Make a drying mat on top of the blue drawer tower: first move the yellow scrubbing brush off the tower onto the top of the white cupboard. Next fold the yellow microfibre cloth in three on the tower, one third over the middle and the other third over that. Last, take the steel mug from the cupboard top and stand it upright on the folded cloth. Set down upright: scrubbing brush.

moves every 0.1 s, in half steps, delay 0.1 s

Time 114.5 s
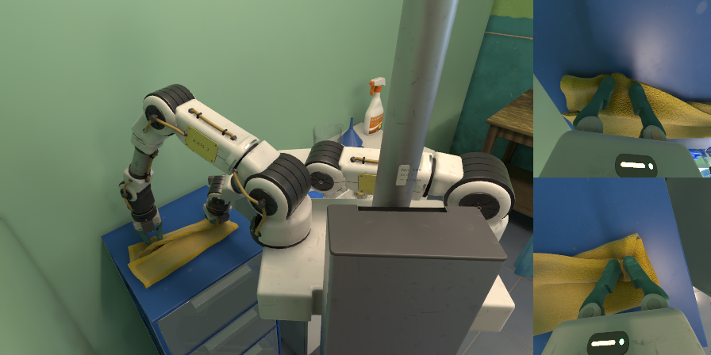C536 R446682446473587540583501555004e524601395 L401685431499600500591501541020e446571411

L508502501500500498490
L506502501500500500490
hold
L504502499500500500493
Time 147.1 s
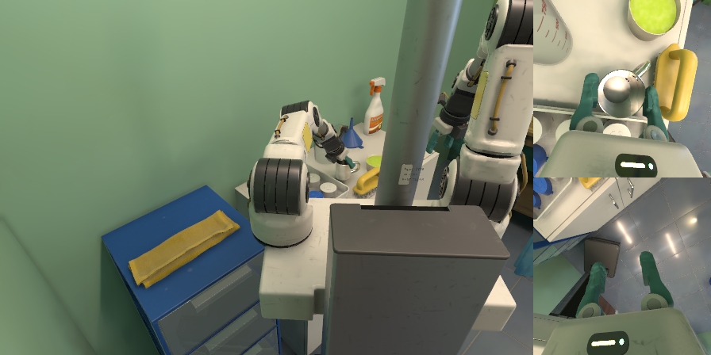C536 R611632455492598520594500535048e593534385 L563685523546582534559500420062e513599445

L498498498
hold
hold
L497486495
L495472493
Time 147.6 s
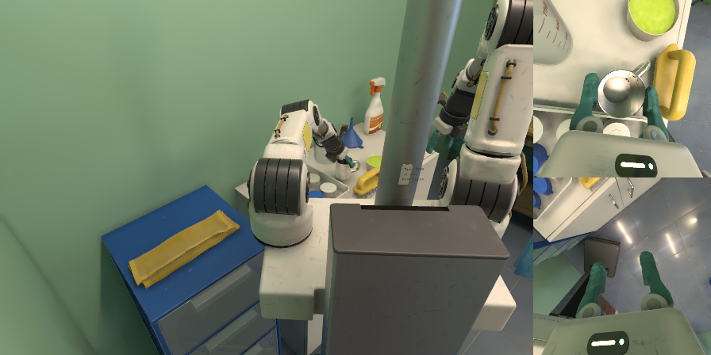C536 R611632455492598520594500535048e593534385 L563685523546582534559500419062e513598445

L486450487
L478434478
L463422469500496500500
L452422461500492500500
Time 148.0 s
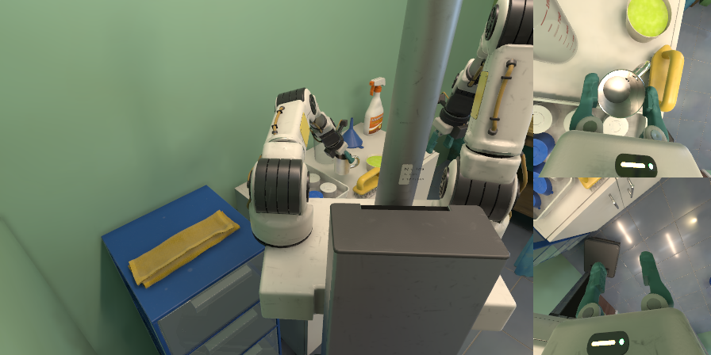C536 R611632455492598520594500535048e593534385 L560675520546582535560501420062e508583444

L448432460498488500500
L448442460498488498500
L433452455498486500500
L416460446500486500500
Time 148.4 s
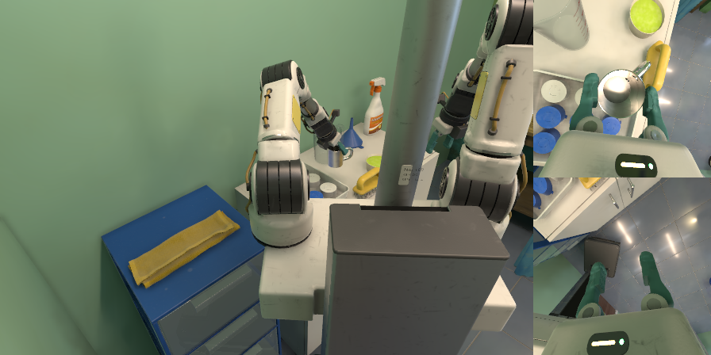C536 R611632455492598520594501535048e593534385 L550662513543582538566500425062e499567438

L401470442500486500500
L397480441498486500500
L394488443498486500500
L394494443498486500500
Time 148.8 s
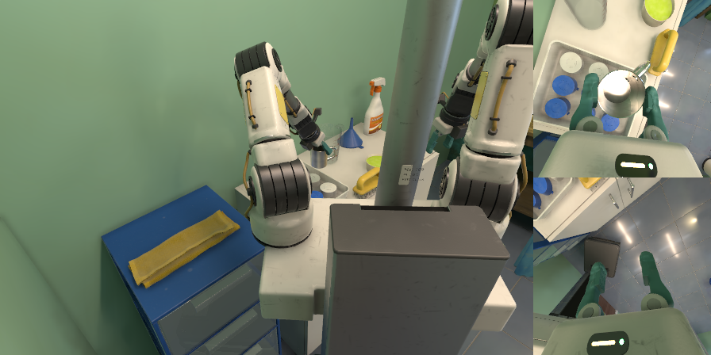C536 R611632455492598520594500535048e593534385 L531657502539582542573500432062e484557430

L394496443500486500500
L394498443500486500500
L394498443500486500500
L395498441500488500500
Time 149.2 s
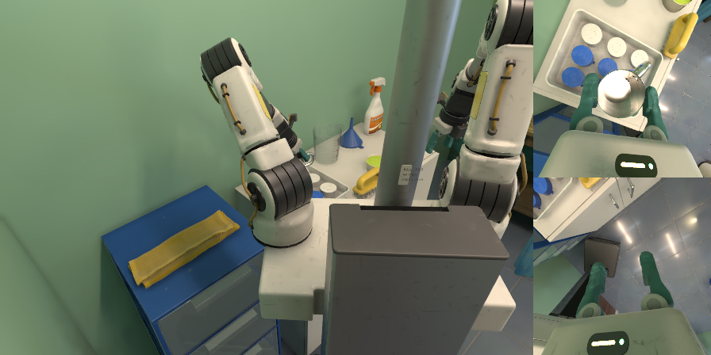C536 R611632455492598520594500535048e594534385 L511656491535582546579500439062e469554419

L394496443500486498500
L394496443500486498500
L395496441500486500500
L397496439500486500500
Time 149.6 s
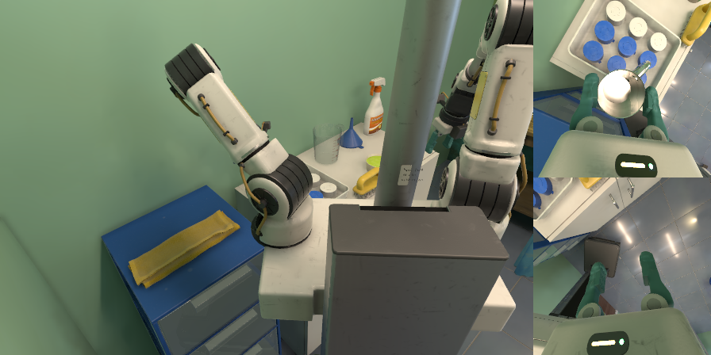C536 R611632455492598520594500535048e594534386 L490656480531582549584500446062e456553405

L399496437500486500500
L400496435498486500500
L400496433498486500500e485496426
L401496431500486500500e491496427
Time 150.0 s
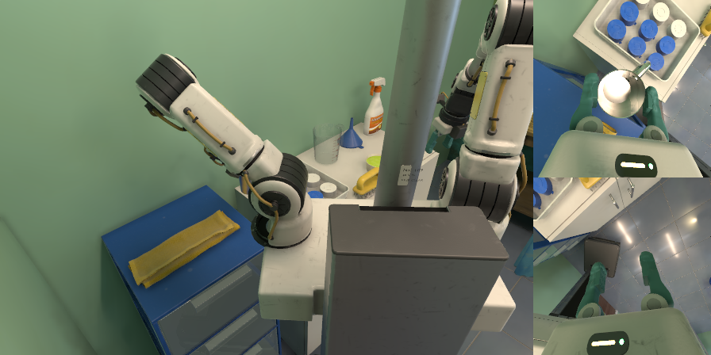C536 R611632455492598520594500535048e594534386 L470655468526582551589500455062e451553389

L405498428500486500500
L408498425500486500500
L411496421500486500500
L416496416500486500500
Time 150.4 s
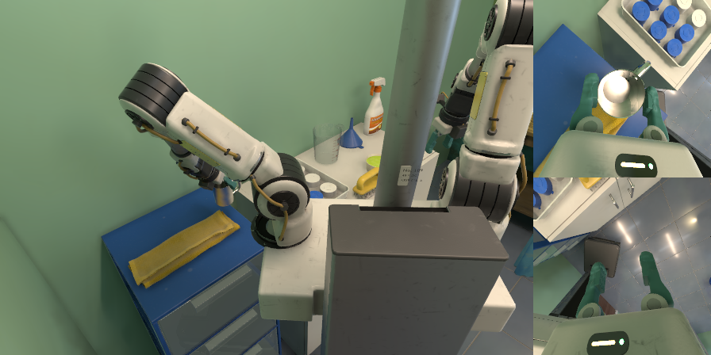C536 R611632455492598520594500535048e594534386 L453655456522582553592500462062e450552378

L421496411500486500500
L425498407500486502500
L429504410500486500500
L438514418500488500500e506506465
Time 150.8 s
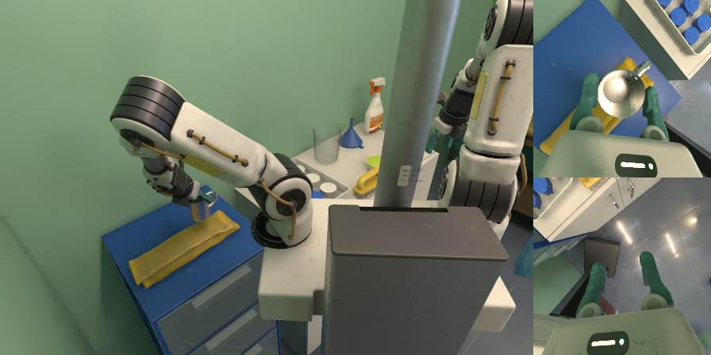C536 R611632455492598520594500535048e594534386 L437655439517582555596500471062e452553365

L452532439500492500500e490514488
L466546461e476526500
L481552480
L490544490
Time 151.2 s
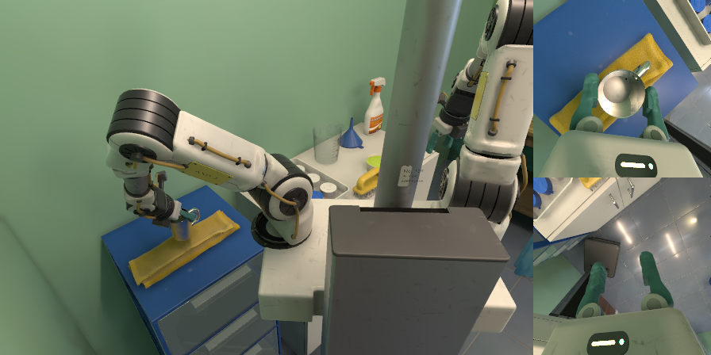C536 R611632455492598520594500535048e594534386 L427660426514581556597500476062e450556360

L497532495
L500520498
hold
L502502500500498500500
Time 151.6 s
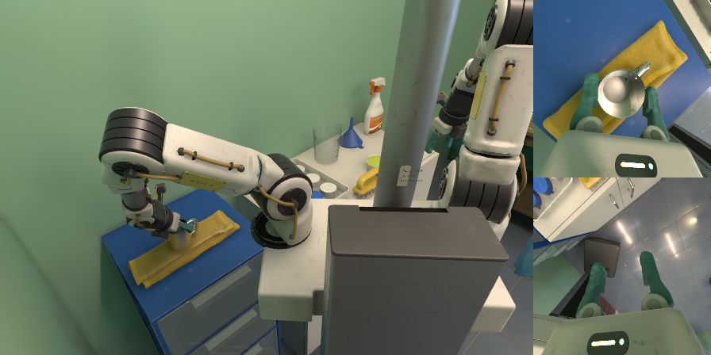C536 R610632455492598520594500535048e594534386 L425668425514582556597500476062e446562359

hold
hold
hold
L502498498500500500510
hold
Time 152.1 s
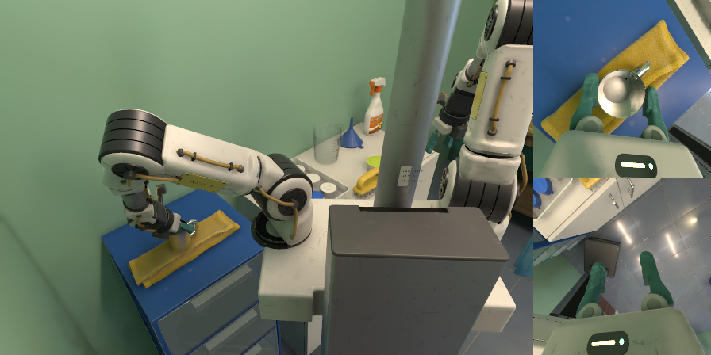C536 R611632455492598520594500535048e594534386 L425668425513582556597500477062e446562359

hold
hold
hold
hold
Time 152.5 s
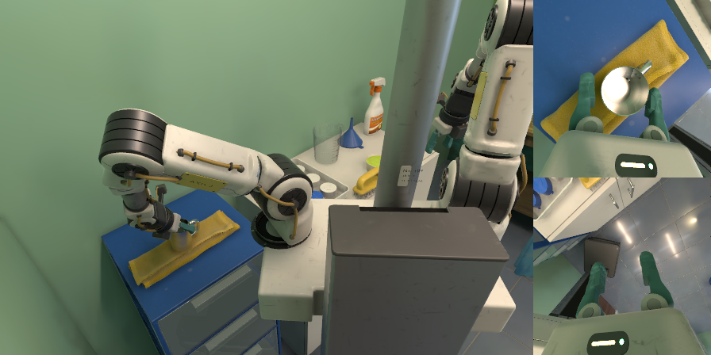C536 R611632455492598520594500535048e594534386 L425668425513582556597500477072e446562359

L501494496
L500484490
L497472481
L497458473e531462499
L504444466e545446510
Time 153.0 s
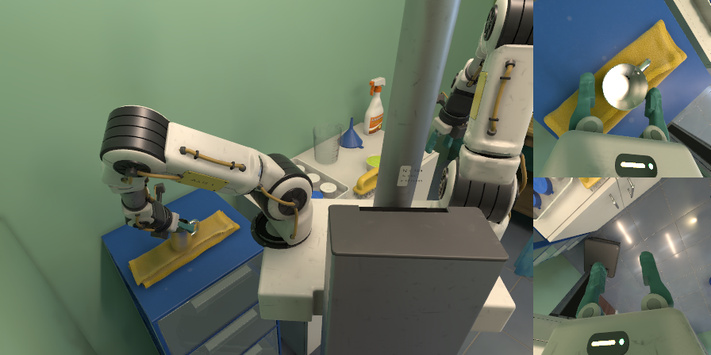C536 R610632455492598520594500535048e594534386 L425665422513582556597500477072e449558358

L519430465e563428523
L535422466e580422533
L542420471e588426542
L541434477e578444542
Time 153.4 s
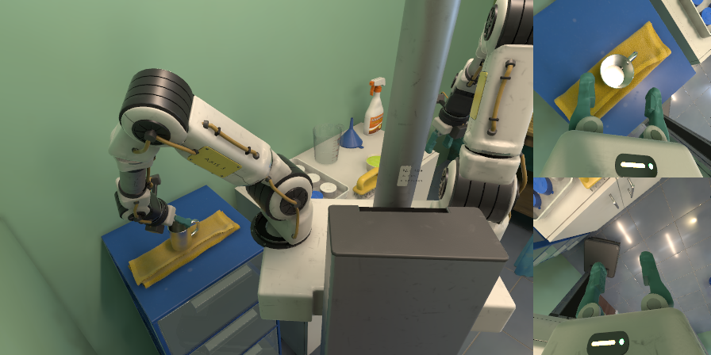C536 R611632455492598520594500535048e594534386 L429651415513582556597500478072e464543364

L529454485e557462535
L516474491
L507488497
hold
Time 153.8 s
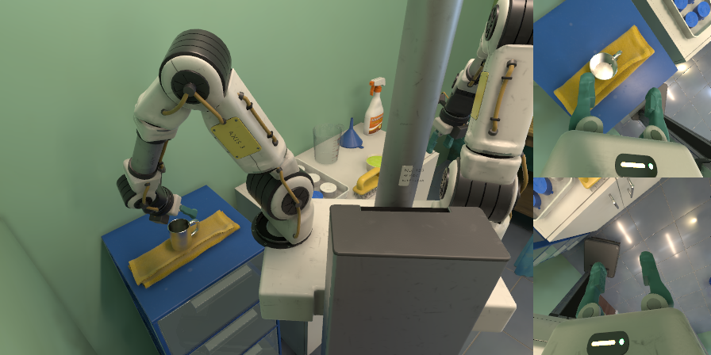C536 R611632455492598520594500535048e594534386 L433643413513582556597500477072e472538369

hold
hold
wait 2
L502500498
L504500501
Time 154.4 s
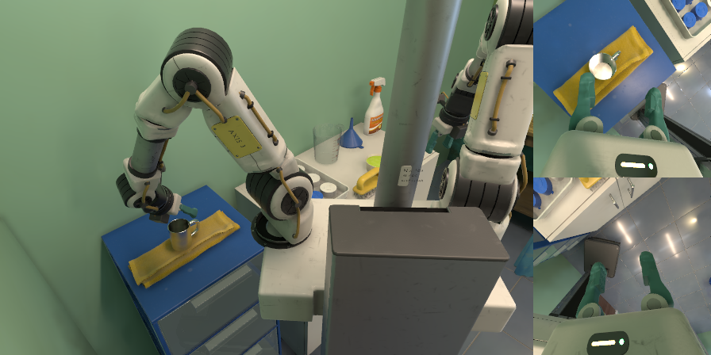C536 R611632455492598520594500535048e594534386 L434643413513582556597500477072e472538369

hold
hold
hold
hold
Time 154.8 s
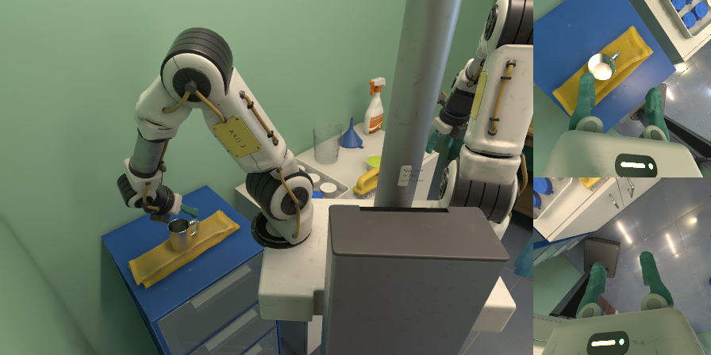C536 R611632455492598520594500535048e594534386 L434643413513582556597500477072e472538369

hold
hold
hold
hold
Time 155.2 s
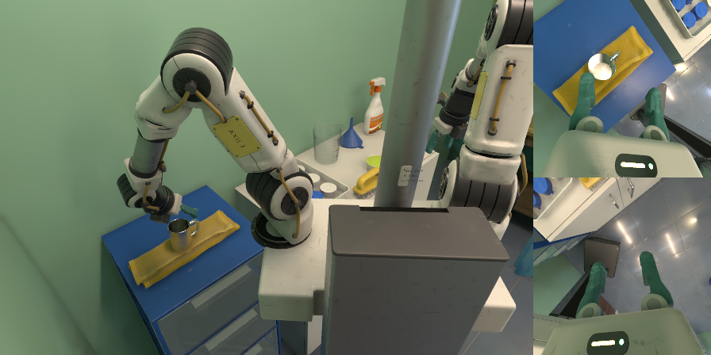C536 R611632455492598520594500535048e594534386 L434643413513582556597500477072e472538369

hold
